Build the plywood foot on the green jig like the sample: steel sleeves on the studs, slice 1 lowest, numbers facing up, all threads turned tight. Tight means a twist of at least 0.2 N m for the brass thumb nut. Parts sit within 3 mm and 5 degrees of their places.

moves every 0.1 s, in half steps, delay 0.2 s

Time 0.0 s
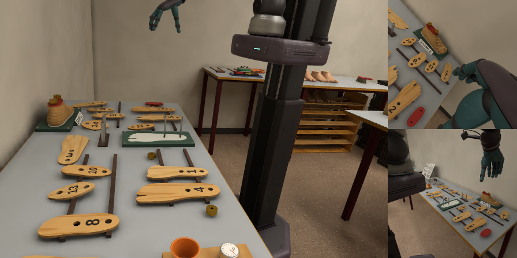C521 R469503559500600500411500454096t515488623i521606624m504606625r487607622l472604602e552393549

hold
R503504499
R503512499e500514500
R500528500e500528500
R500544500e500544500
R500558500e498554506
R502564501e497558507
R503562499e498558506
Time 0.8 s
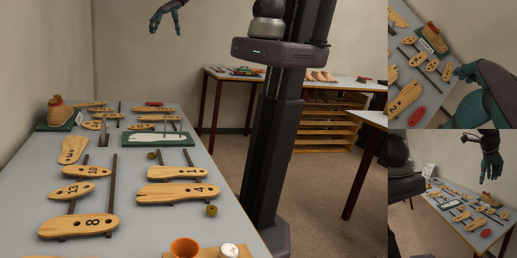C521 R469508559500600500411500454096t515488623i521606624m504606625r487607622l472604602e552398550

R503558499e499556502
R501556498e500556500
R501556498e500556500
R501556498e500556500
R500554500e501556498
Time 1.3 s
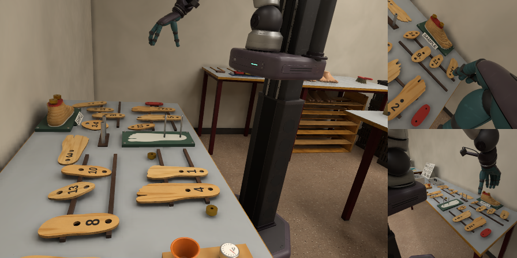C521 R469521559500600500411500454096t515488623i521606624m504606625r487607622l472604602e551410551

R502554501e501556498
R502556501e500556500
R503554499e500556500
R501554498e501554498
R501546498e503552493
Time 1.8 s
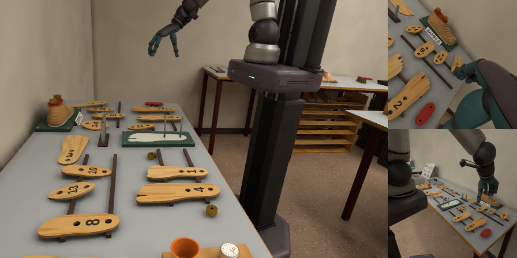C521 R469532559500600500411500454096t515488623i521606624m504606625r487607622l472604602e551421551

R500534500e504544489
hold
hold
hold
hold
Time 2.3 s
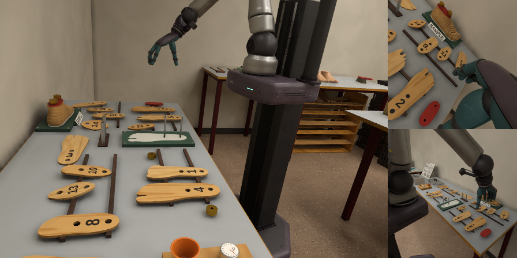C521 R469539559500600500411500454096t515488623i521606624m504606625r487607622l472604602e552429549

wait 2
Ri501500500r500487501l500497502
Ri502500500m501500500r500460494l502476507
Rm502500500r502439468l506444494
Rm502500500r503448451l507439465
Ri501500500r502475452l504461454
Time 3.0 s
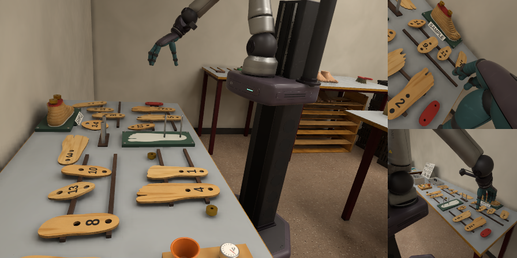C521 R469539559500600500411500454096t515488623i523605624m505606625r487565614l474577609e552429549

Rr501495473l502490464
Rl500500488
R501500498t500502501i500497501m500498500l501501494
R493504478500496500500t500512501i500485501m500488500
R482512448500492500500
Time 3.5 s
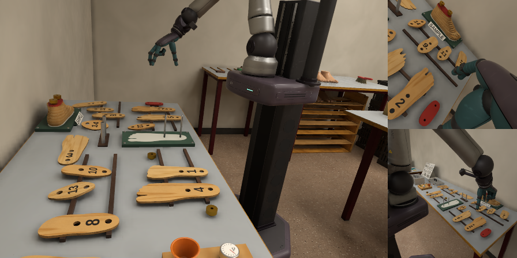C521 R469539559500600500411500454096t515488623i524605624m506606625r490540567l478538562e552429549

R465520407500486500500t500513501i500489500m500488500
R454526377500480500500t500512500i500490500m500488500
R444530356500474500500t500513500i500489500m500488500
R442534346500470500500t500511500i500489500m500488500
R439534343499466502500t500506500i500499500
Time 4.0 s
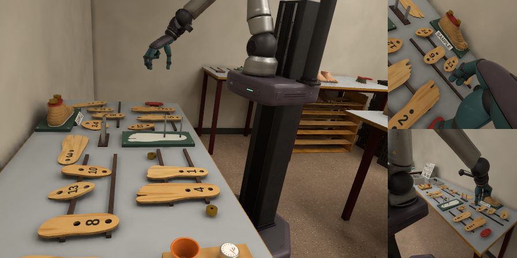C521 R462543542501600500416500445062t515508625i524584626m506586625r490540566l479539559e545430550

R439534341499464502500t500512499i500495499m500494499r500500498l500500499
R439534341499462502500t500503500i500496500m500495500r500500499l500500501
R440534339500462500500t500503500l500500501
R440534339500462500500t501511498i500494499m500493499l500500499
R439534341499462502500t500501500i500499500m500499500l500500499
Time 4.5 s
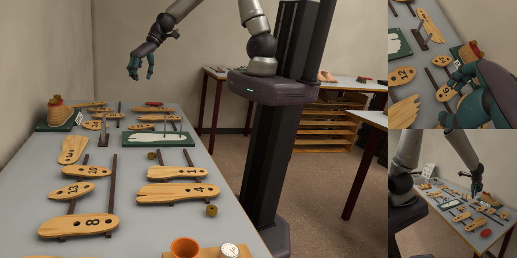C521 R450550510501600500433500426043t515518624i523576626m506576625r490540565l479539560e527437548

R439534341499464502500t500498500i500501500r500500501l501500500
R441534342499466502500
R442536345499468502500l500500501
R445538350499472502500m500501500
R457548380499478502500
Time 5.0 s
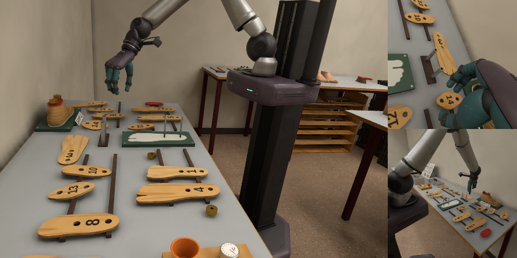C521 R437557478501600500453500412041t515519624i524575625m506575625r490540566l479539560e506448535

R472560418499486502500
R486554458
hold
R500514496
R502504501500498500500
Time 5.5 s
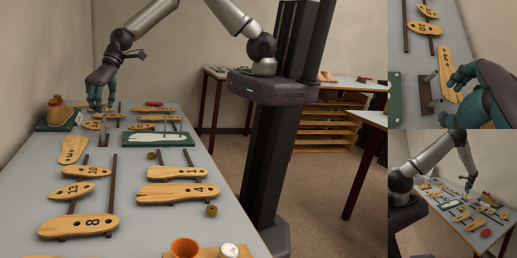C521 R431568462500600500462500407042t515518624i524575625m506575625r490540566l478539560e495459526

hold
hold
R502498501500500500500
R502502501t500508500i500492500m500492500
R502516501t500502500i500499500m500499500
R504532501i500499500m500499500
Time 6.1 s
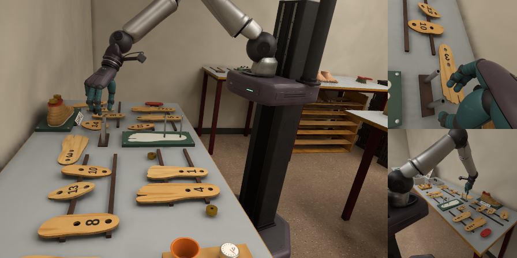C521 R431568462500600500463500407042t515518624i524575625m506575625r490540566l478539560e494460526

R501548503t500503500i500495500m500495500
R501554503i500495500m500495500
R502550501i500495500m500495500
R502540501t500504500i500495500m500495500
R502524501t500504500i500496500
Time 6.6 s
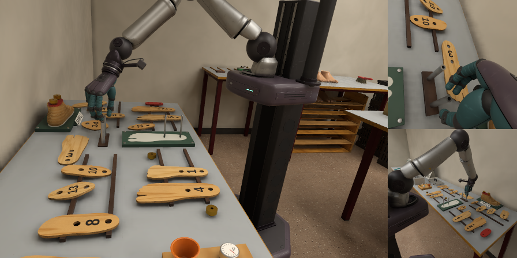C521 R431576462500600500463500407028t515524624i524568625m506568625r490540566l478539560e491466527

hold
Ri500498500
Rm500499500
Rt500504500i500495500m500495500
Ri500494500
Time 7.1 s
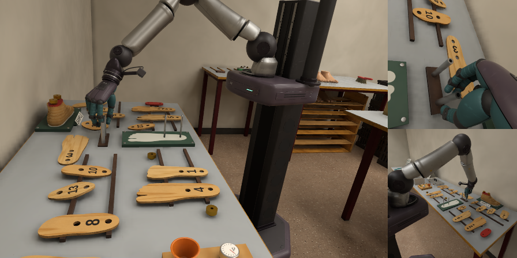C521 R431580462500600500463500407020t515529624i524563626m506563625r490540566l478539560e489468527

Rt500504500i500494500m500495500
Rt499504500i500494500m500495500
Rt499504500i500494500m500495500
Rt500504500i500494500m500495500
Rt500501500i500499499m500495500
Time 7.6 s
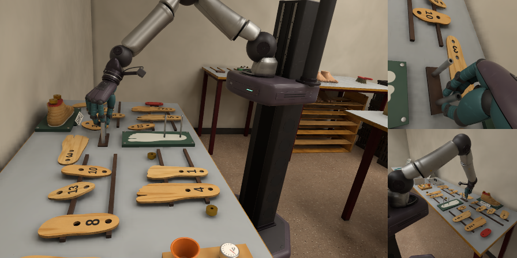C521 R431580462500600500463500407007t515534624i524556626m506556626r490540566l478539560e489468527

Rt501504498i499496498m500498498r500500499l501500499
Rt501507498i499496498m500498498r500500497l501500497
Rt501506498i499497499m500500499
Rr500500497
Ri499497499m500499499r500500497l500500498
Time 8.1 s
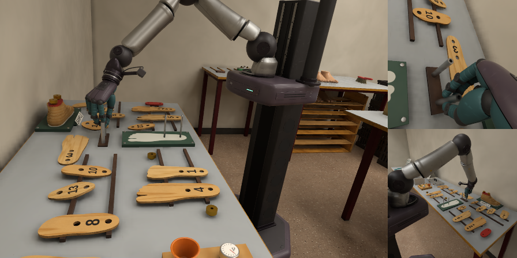C521 R431580462500600500463500407004t515535624i524554626m506554625r490540564l479539558e489468527

Rt500504499m500498499
hold
Rr500501498l500501498
hold
hold
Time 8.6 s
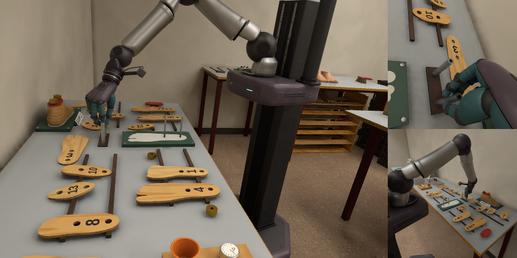C521 R431580462500600500463500407004t515535624i524554626m506555625r490540560l479540555e489468527

hold
R502496501
hold
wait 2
R502488501
R502478501
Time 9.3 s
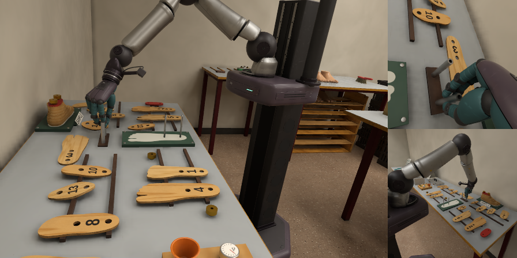C521 R431580462500600500463500407004t515535624i524554626m506555625r490541560l478540554e490468527

R504458501
R506440502
R514416501500492500500e537444493
R532402502502484501500
R563402503502472501500
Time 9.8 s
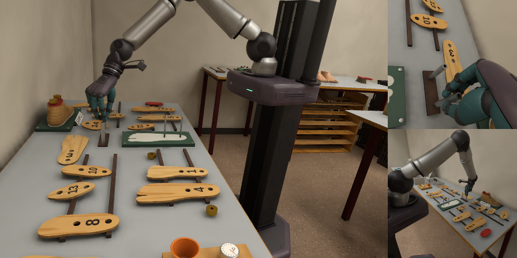C521 R431571462500600500463500407004t515535624i524554626m506555625r490541560l478540554e493462527

R592412506502462501500
R615430508502456501500
R626448508504454501500t501505499i499496499r500501500
R632470508504452501500t502506499r500501499
R635486507504452501500t502507498i499496498m500497498l500501499
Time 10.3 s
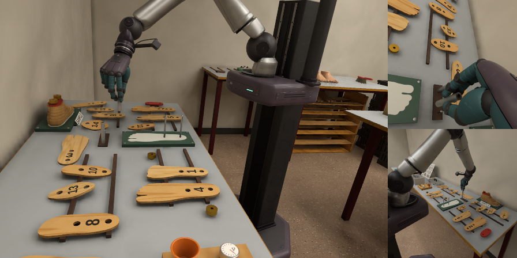C521 R448555463499600501487501401004t515535624i524554626m506555625r490541560l478540554e505448531

R635496507502454501500r500501498
R628500507502460501500l500501499
R611502507500468500500t501506498
R588502506500476500500
R556502505500486500500t500504499i499496499m500499500
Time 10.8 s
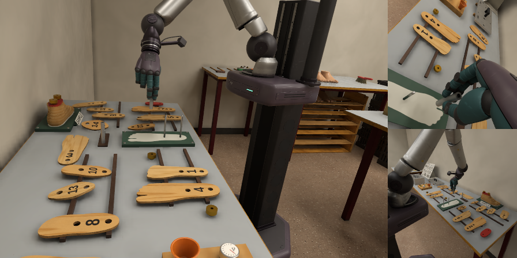C521 R474554464496600503516503401003t515536624i524554625m506554625r490542558l478541553e514442536

R529500503r500500501
Rl501499501
Rt501504499i499497499m500498499
R504498501
hold
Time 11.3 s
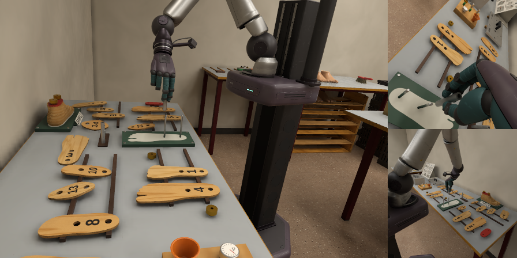C521 R481554465496600502522503403004t515535624i524554626m506555625r490542559l479540554e516440537

R503504503499500497500
R505512508494500493500
R505518508494500493500
R505518508
R503514503497500497500
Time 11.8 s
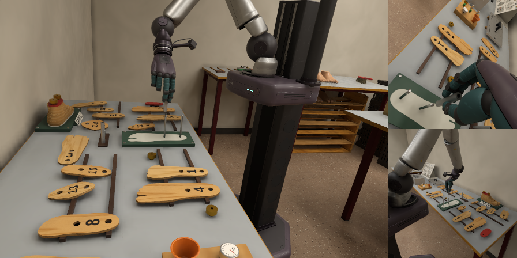C521 R481555465499600500522501403004t515535624i524554626m506555625r490542559l479540554e514442538

R504512501
R502510501
R501510503
R502508501
R502506501
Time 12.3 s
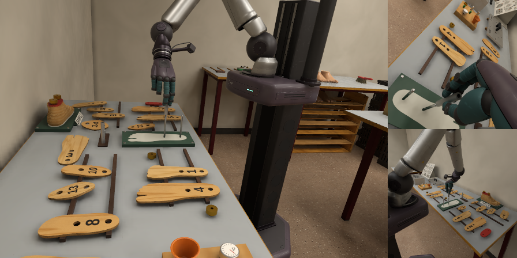C521 R482558466500600499522499403004t515535624i524554626m506555625r490542559l479540554e512444540

hold
hold
hold
R502522501
R501548503
R501576503
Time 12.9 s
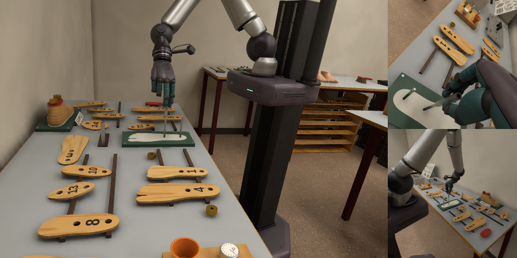C521 R482559466500600499522499403004t515535624i524554626m506555625r490542559l479540554e511445540

R500588500
R502584501
R502572501i499498499e455548495
R504546501t500501500i500499500m500499500e472532495
Rt500499500i500501500m500501500
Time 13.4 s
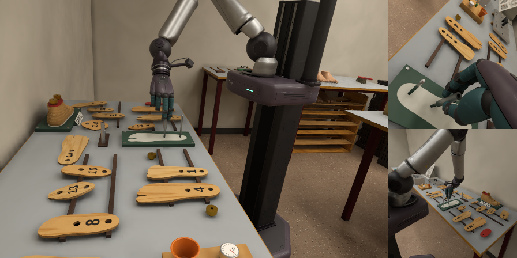C521 R481574466501600499522499403004t515535624i524554626m506555625r490542559l479540554e500456540

Rt500497500i500503500m500503500
Rt500495500i500505500m500505500
Rt500493500i500511500m500510500r500500502l500500502
Rt500496500i500508500m500508500r499500503l500499504
Rt500499500m500504500r499501503
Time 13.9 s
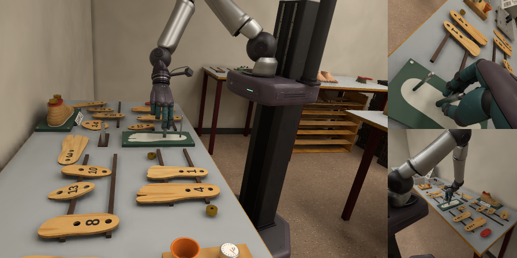C521 R482578466500600499522499403012t515531624i524558626m506559625r490542559l479540554e498458540

Rr500500502l500499504
Rr500500502l500500502
hold
Ri499500500l500500501
Rr500499501
hold
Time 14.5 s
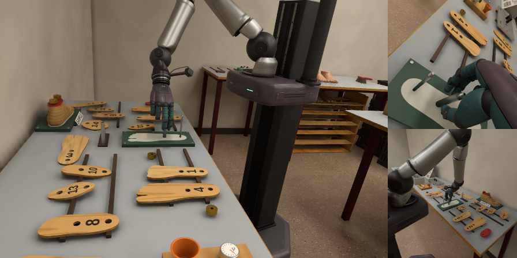C521 R482578466500600499522499403020t515529624i523565626m506564625r490542564l478539560e498458540

Rr500499501
R500482500t500489500i500511500m500511500r500499501
R500450500
R483418493r500499501
R455396483
R418406468
R384436455
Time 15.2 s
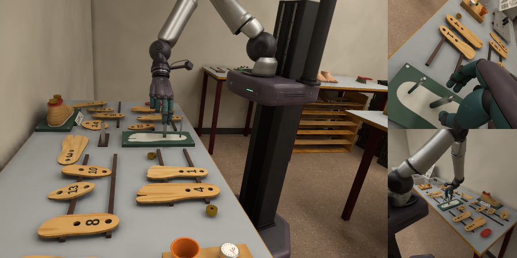C521 R479568465500600499522499403042t515519624i523576626m506575625r490540566l478539560e504451539

R360468446
R347488441
R345498440502500501500
R349504441
R375518451
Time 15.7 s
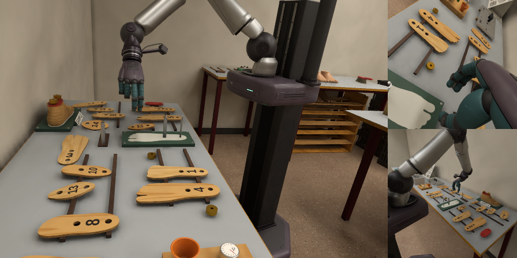C521 R452560454501600499523499403042t515518624i523576626m506575625r490540566l478539560e496458528

R414542467
R453548482
R479536494
hold
hold
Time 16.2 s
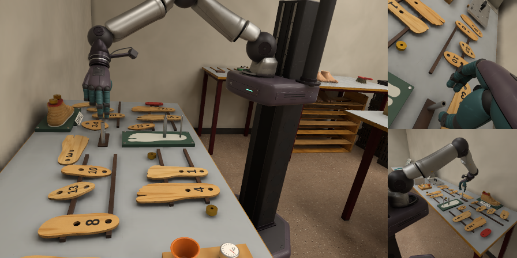C521 R435567447501600500523500403042t515518624i523576626m506575625r490540566l478539560e487472519

hold
R502500501
R502502501t500507500i500493500m500494500
R500514500t500503500i500498500m500499500
R499528502t500507499i500496499m500497499r500500499l501500499
R497544501t500504500i500493500m500495500r500500501l501500500
R499554502i500494500m500495500
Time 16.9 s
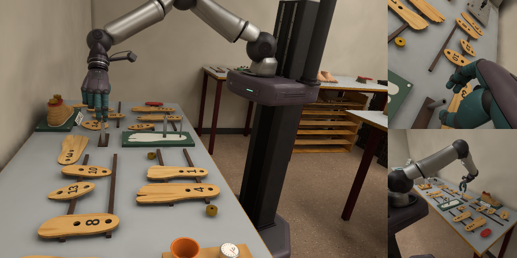C521 R435569447500600500523500403035t515522624i523572626m506572625r490540566l478539560e486474519

R502554501t500502500i500495500m500496500r500500501
R502544501t500503500i500497500m500495500
R502528501t500504500m500496500
Rt500501500i500498500m500499500r500500499
Rt500506499i500496499m500498499r500500497l500500498
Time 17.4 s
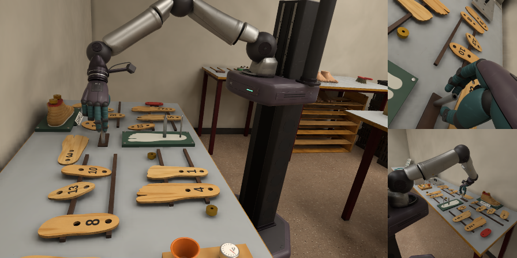C521 R434579447500600500523500403023t515527624i523565626m506566625r490540566l479539560e484480518

Rt500501500i500498500m500499500r500500499l500500499
Rt500505499i500497499m500497499r500500499l500500499
Rt500502501i500496501m500496501r500500502l500500501
Ri500495500
Rt500502501i500496500m500496501r500500501
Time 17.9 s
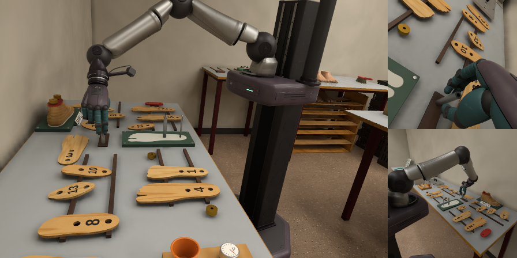C521 R434580447500600500522500403015t515532624i523561625m506563625r490540565l479539558e483480518

Rt500504500i500493500m500495500
Rt500505500m500494500
Rt500505500i500497500m500494500
Rt500500499i500500499m500497500
Rt500506498i499494498m500498498
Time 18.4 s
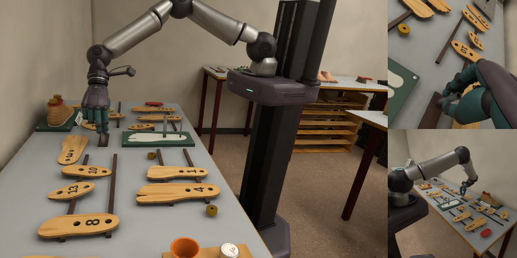C521 R434580447500600500523500403005t515535625i524555627m506556626r490540566l479539559e483480518

Rt500507498r500500497l500500498
Rl501500497
Rr500500497
Rt501506498i499496499m500497499r500500497l501501498
Rt502506498l500501498
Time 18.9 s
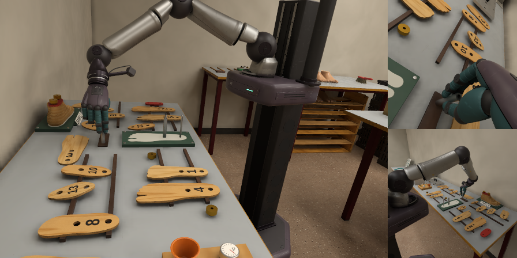C521 R434580447500600500522500403004t514536625i524553626m507556625r490540563l479539557e483480518

hold
Rr500501499
R502494501
R502484501
R502468501
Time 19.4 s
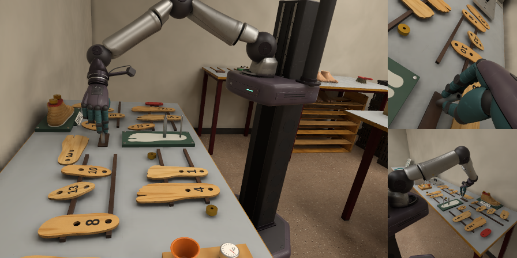C521 R434580447500600500523500403003t515536625i525553626m507556626r490540561l479540555e483480518

R501448503
R509428504
R522408509
R549402517e546412520
R579410529
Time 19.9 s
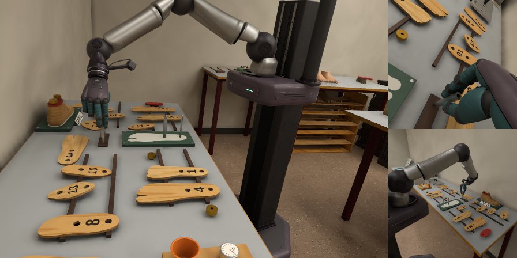C521 R435572447500600500522500403003t515536624i525553626m507556626r490541561l479540555e486473519

R606424537502500501500
R623440543
R631454544t502507498i498495498m499496498r500501498l500500499
R635472546t502508498l500501498
R638486547
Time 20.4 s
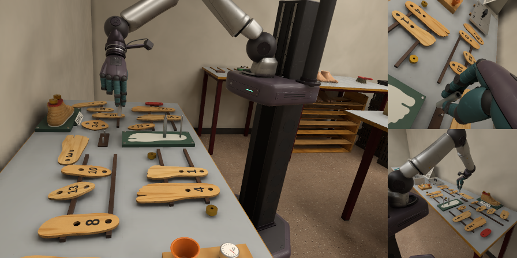C521 R452555453499600500522501403003t515536624i525553626m507556626r490541561l479540555e500453528

R638496547502500501500r499501498
R636500547l500500499
R633502545
R617502541
R598502536
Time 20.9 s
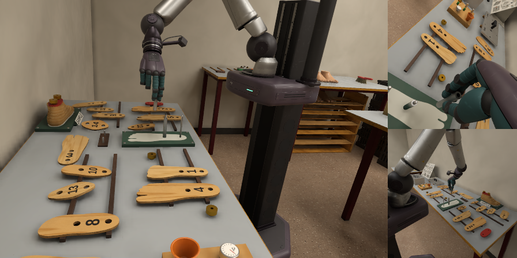C521 R479553462498600501522501403003t515536625i524553626m506555625r490542558l478541553e516440536

R570502525
hold
R519500507
hold
hold
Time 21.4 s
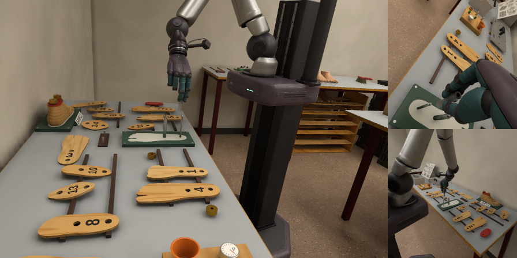C521 R494554468498600501522502403003t515536625i524553626m506555625r489542557l478541552e523436539

hold
R502508505497500490500
R502516507493500484500
R502520507493500484500
R500516504
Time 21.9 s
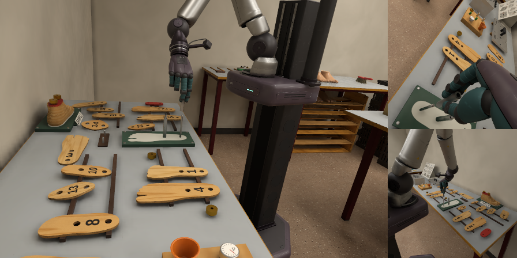C521 R495555468502600500522500403003t515536625i524553626m506555625r489542557l478541552e521438540

R503512503
R501510503
R502510501
R502510501
R502508501
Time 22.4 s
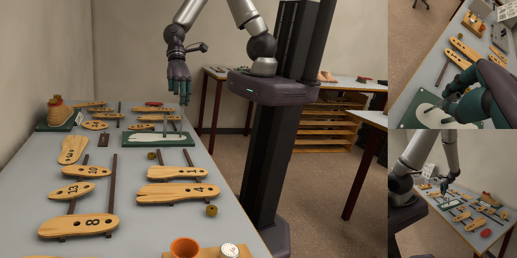C521 R495558469506600498522497403003t515536625i524553626m506555625r489542557l478541552e517441542

hold
hold
hold
hold
R502522501
R502548501
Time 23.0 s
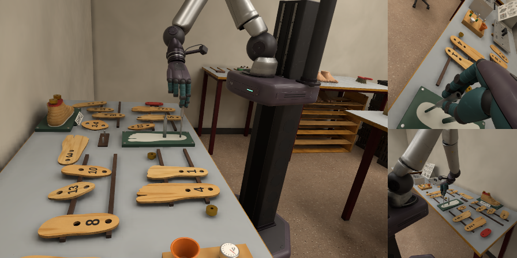C521 R495559469506600498522497403003t515536625i524553626m506555625r489542557l478541552e516442542

R502574501
R502588501e432562499
R502584501e436562499
R504572501t501506498i499496499m500498499
R503546503t500502500i500499500m500499500
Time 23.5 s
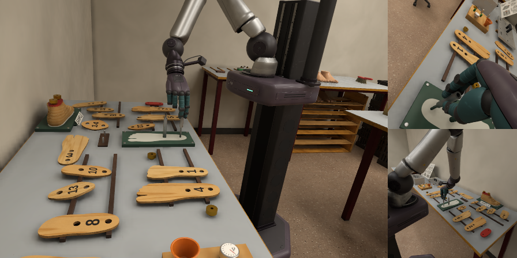C521 R495572469507600498522497403003t515536625i524553626m506555625r489542557l478541552e505451543

Rt500499500i500501500m500501500
R502508501t500497500i500504500m500503500
Rt500495500i501508501m500505500
Rt500492500i501514500m500510500r500498503l501499502
Rt500496500i499508499m500507500r501497504l501498503
